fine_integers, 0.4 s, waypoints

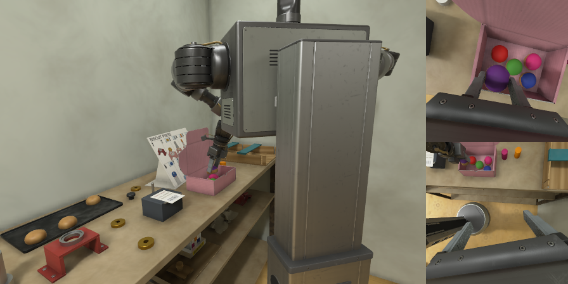R 444 -259 368, 18 38 -91, 91 -43 0, 110. L 472 145 115, 21 25 -95, 74 -67 -1, 50. Base. Camera -550 334 440, 97 -18 -18, -19 -98 -3
44373,-25894,36825,-24146,-15330,-5306,11000,47200,14490,11513,-27107,-12041,-4511,5029,0,0,0

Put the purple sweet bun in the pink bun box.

44361,-25849,36842,-24148,-15331,-5306,11000,47212,14591,11086,-27105,-12048,-4516,5003,3,1,0
